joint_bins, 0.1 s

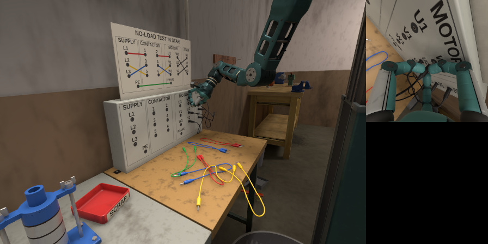R joints 33 17 87 41 -102 23, 556 -153 213, 72 -1 -69, 34 -87 37, 10, tips 0 -14 136, 10 6 134, -12 7 135. Torso joints 809. Base. Camera 45 667 381, 55 -79 -27, -82 -57 -4

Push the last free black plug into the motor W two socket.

130 125 130 129 132 120 0 128 128 128 128 128 128 128 128 128 128 128 128 128
